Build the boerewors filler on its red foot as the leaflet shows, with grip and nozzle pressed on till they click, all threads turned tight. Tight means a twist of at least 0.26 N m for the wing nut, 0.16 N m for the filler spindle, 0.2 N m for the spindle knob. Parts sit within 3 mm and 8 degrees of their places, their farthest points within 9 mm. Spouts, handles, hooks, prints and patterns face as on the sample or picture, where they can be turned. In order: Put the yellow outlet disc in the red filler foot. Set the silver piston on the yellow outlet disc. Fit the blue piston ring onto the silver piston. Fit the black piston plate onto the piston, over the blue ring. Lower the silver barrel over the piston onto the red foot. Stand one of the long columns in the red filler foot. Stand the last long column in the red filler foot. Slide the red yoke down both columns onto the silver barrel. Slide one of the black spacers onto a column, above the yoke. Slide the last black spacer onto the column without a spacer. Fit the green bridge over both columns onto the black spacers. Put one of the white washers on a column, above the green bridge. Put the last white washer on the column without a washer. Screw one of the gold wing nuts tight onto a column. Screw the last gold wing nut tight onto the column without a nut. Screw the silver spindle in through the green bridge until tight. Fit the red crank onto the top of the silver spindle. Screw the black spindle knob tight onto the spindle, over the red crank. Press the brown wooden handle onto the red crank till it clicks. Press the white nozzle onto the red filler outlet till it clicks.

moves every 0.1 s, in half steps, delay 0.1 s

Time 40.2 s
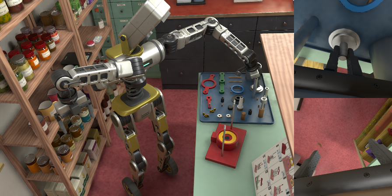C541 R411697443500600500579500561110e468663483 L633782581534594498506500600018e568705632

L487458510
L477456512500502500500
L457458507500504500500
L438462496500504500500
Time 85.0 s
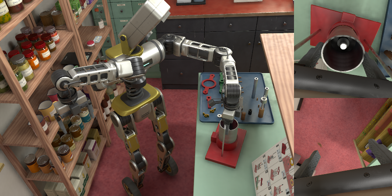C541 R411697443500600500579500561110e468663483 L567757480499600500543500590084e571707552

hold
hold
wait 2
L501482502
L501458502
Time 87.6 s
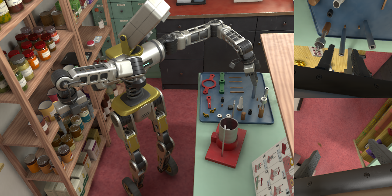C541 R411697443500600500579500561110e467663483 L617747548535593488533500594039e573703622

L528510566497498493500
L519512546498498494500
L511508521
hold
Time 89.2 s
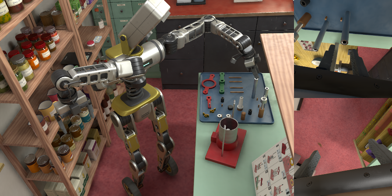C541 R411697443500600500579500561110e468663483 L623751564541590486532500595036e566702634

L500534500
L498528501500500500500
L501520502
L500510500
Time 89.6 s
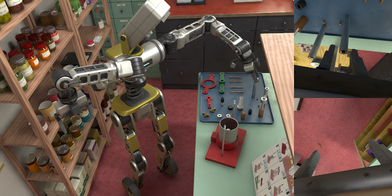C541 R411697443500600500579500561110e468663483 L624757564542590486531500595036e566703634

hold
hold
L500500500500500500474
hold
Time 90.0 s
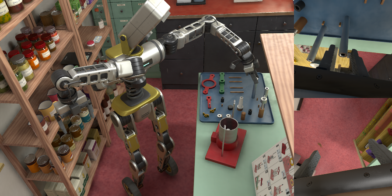C541 R411697443500600500579500561110e468663483 L623759564542590486531500595036e566703634

hold
hold
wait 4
L498482494
L489462485
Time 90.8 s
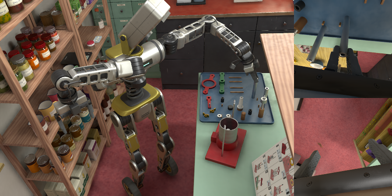C541 R411697443500600500579500561110e468663483 L624759564542590486531500595017e566703634

L475444465500502500500
L463434448500504500500
L457428438500504500500
L456426436500504500500
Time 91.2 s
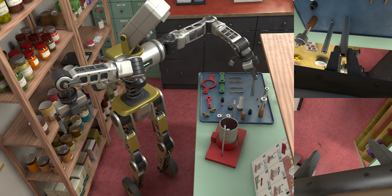C541 R411697443500600500579500561110e468663483 L619747557542590486533500594017e568703631

L456426436500504500500
Re500500500 L456426436500504500500e528484443
L456426436500504500500
L456426436500504500500
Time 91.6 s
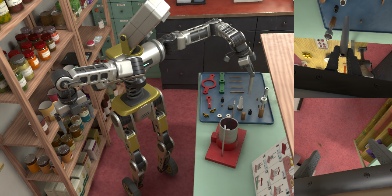C541 R411697443500600500579500561110e468663483 L609731542541590484536500593017e574701620

L455428434
L455428434500504500500
L453430435
L453432433500504500500e502450426
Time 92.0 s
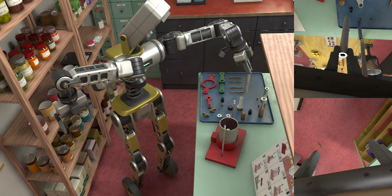C541 R411697443500600500579500561110e468663483 L599715528540590484538500592017e579695603

L450438427498506501500e492436430
L447446425e483430433
L444458422499504498500e476426436
L447464425499506498500e472436438
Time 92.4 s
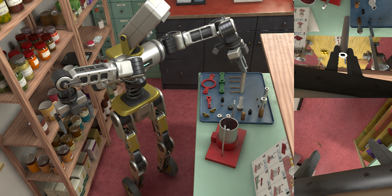C541 R411697443500600500579500561110e468663483 L588701512540590482541500591017e578682586

L458478441e479464448
L473492461e487486464
L488500481500502500500
hold
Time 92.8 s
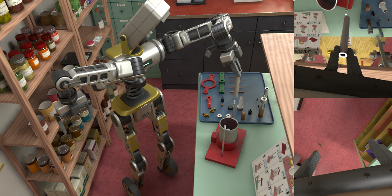C541 R411697443500600500579500561110e468663483 L578696499540590481543500590017e573673575

hold
hold
hold
L501510502
L499518503
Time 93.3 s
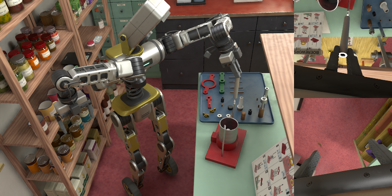C541 R411697443500600500579500561110e468663483 L578696499540590481544500590017e573673574

L499522503
L500520500
L500518500
L500514500
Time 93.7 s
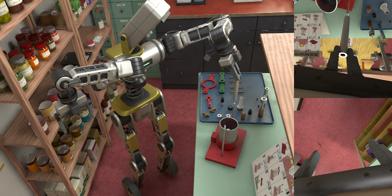C541 R411697443500600500579500561110e468663483 L578701499540590481544500590017e574675575

L500508500
hold
L500500500
hold
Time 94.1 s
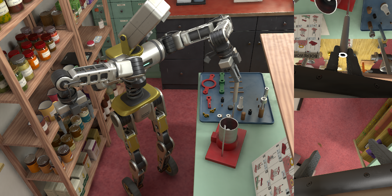C541 R411697443500600500579500561110e468663483 L578703499540590481544500590017e574676575

L500502500
L500516500
L500534500
L500554500
L500570500
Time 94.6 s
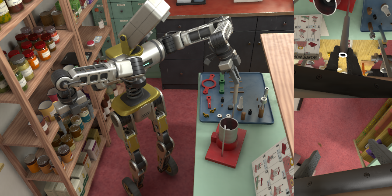C541 R411697443500600500579500561110e468663483 L578707499540590481544500590017e575678576

L500578500
L498580501
L499578503
L500578500
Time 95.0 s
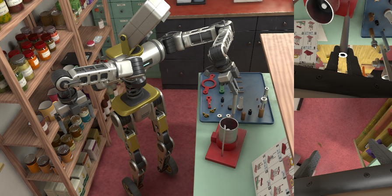C541 R411697443500600500579500561110e468663483 L578723499540590481544500590017e578685577

L500578500e505526502
L500578500e504526500
L500572500e504526500
L500566500
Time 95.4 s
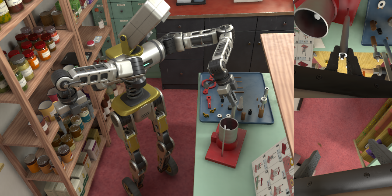C541 R411697443500600500579500561110e468663483 L578741499540590481544500590017e579691578

L498550501
L498536501
L500524500
L500518500
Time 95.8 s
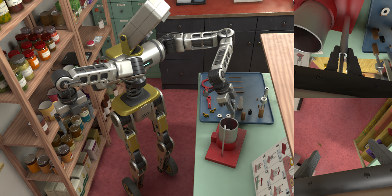C541 R411697443500600500579500561110e468663483 L578752499540590481544500590017e580696577

hold
hold
hold
L500502500501500502515
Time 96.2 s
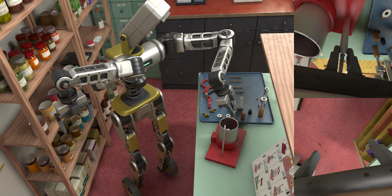C541 R411697443500600500579500561110e468663483 L578755499540590481544500590017e580697577

hold
hold
hold
hold
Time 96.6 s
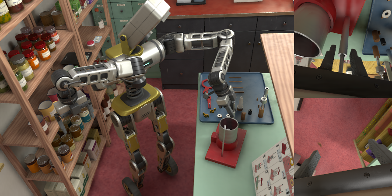C541 R411697443500600500579500561110e468663483 L578755499539590481544500590032e580697577

hold
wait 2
L500482500
L500460500
L500434500
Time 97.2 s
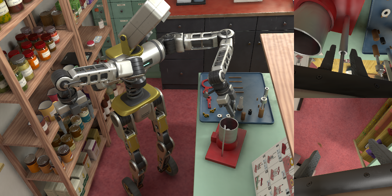C541 R411697443500600500579500561110e468663483 L578753499539590481544500590032e580697577

L503414501
L509406505499498498500
L519412514
L542442533498494496500
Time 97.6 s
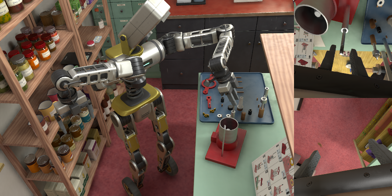C541 R411697443500600500579500561110e468663483 L579734500540590481543500590032e579690579

L565476551497490493500
L575508560496490491500
L575526560499490492503
L575534560499488492500e499520561
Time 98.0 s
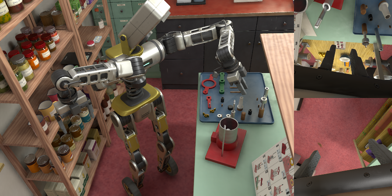C541 R411697443500600500579500561110e468663483 L593730511546587482537500593032e580690590

L574536558497490493500e496518562
L574536558496490491500
L575536560498490490500
L575534560499488492500
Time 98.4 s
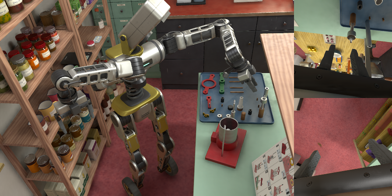C541 R411697443500600500579500561110e467663483 L609738524553584484530500596035e579695603

L574534558497488493500
L571532557497490493500
L565532553499492492500
L549528540498494494500
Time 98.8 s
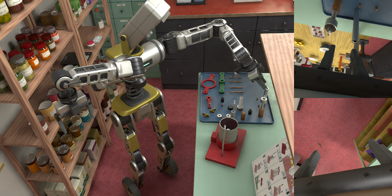C541 R411697443500600500579500561110e467663483 L625745537558580487522500598035e577699613

L532522526498496496500
L514510514
L504502505499498498500
hold
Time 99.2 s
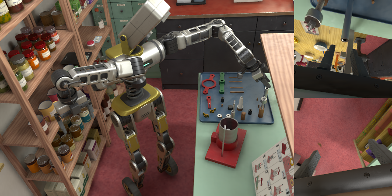C541 R411697443500600500579500561110e467663483 L631749542560579488519500598035e576701617

hold
L499512498
L498524496501502502500
L499532498
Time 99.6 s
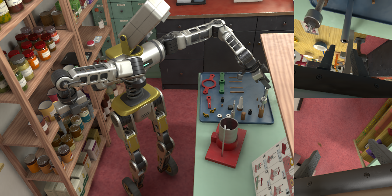C541 R411697443500600500579500561110e467663483 L631751542561579488519500598035e576701617

L500536500
L500530500
L500520500
L499508498
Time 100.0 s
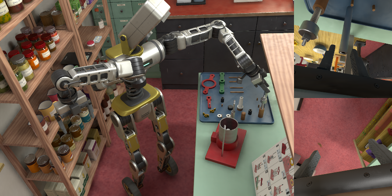C541 R411697443500600500579500561110e467663483 L631758542560579488520500598035e576703616

hold
L500500500
L500500500500500500474
hold
hold
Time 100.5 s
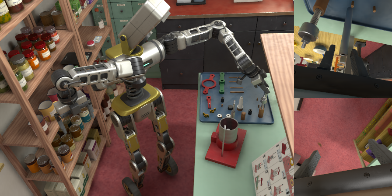C541 R411697443500600500579500561110e467663483 L631758541560579488520500598026e576703616

hold
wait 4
L498480501
L490458498
L466440490
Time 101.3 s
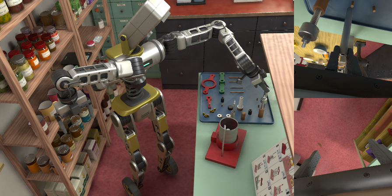C541 R411697443500600500579500561110e467663483 L631757542560579488519500598017e576703616

L440434481502502499500
L420440475e501482493
L410450470500502500500e504482490
L406454472500504500500e506484482
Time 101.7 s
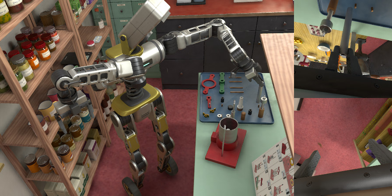C541 R411697443500600500579500561110e467663483 L622745539560579488520500598017e576700616

L404456473501504502500e507478471
L403456471500504500500
L404456468500504500500
L407454465
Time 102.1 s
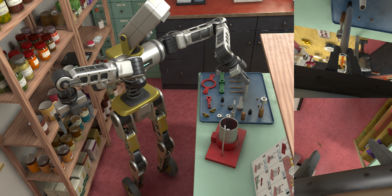C541 R411697443500600500579500561110e468663483 L598734532560579486523500597017e577695611

L410454461501504502500
L417452450500506500500
L425452438500506500500e495448409
L438452424500506500500e484434409
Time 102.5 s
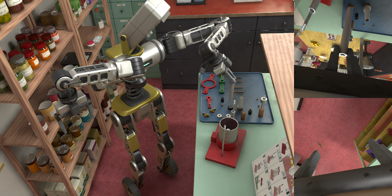C541 R411697443500600500579500561110e468663483 L579723523559579484527499596017e579688596

L451454414500508500500e472426416
L463456407498508501500e467440421
L475456402498508501500e467462421
L481458402500508500500e467476421
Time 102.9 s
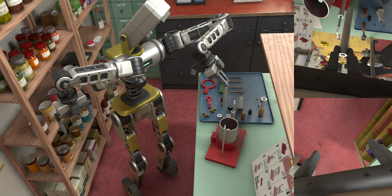C541 R411697443500600500579500561110e468663483 L567713505558579481531499595017e574674576

L482458399500510500500e461478423
L482460399497510499500
L485458400497508499500
L485458400499510498500
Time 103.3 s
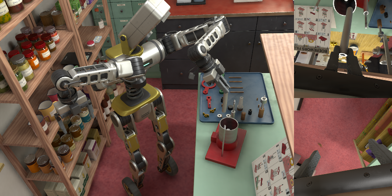C541 R411697443500600500579500561110e468663483 L563704483557579478537499593017e565669559

L485462407499510498500
L489476427
L493490453497504499500
L500496478
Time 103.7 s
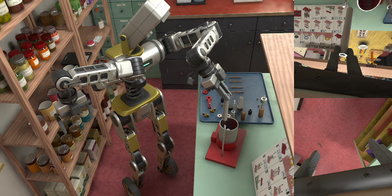C541 R411697443500600500579500561110e468663483 L560696463556579475542499591017e553667544

hold
L500500500
hold
L500502500
L500510500
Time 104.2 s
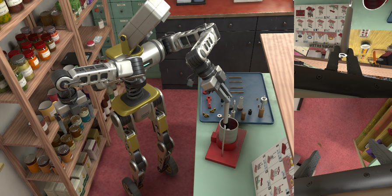C541 R411697443500600500579500561110e467663483 L559696460556579473543500590017e551667542

L499520498501500502500
L499522498
L500520500
L500518500
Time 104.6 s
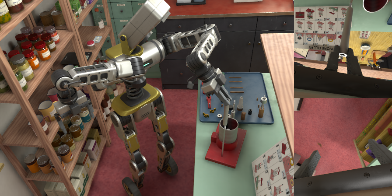C541 R411697443500600500579500561110e467663483 L559699460555579474543500590017e552669542

L500516500
hold
L500502500
hold
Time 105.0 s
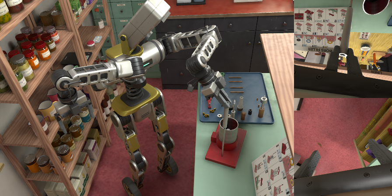C541 R411697443500600500579500561110e467663483 L559703460555579474543500590017e553670542

hold
L500516500
L500536500
L500556500
L500570500
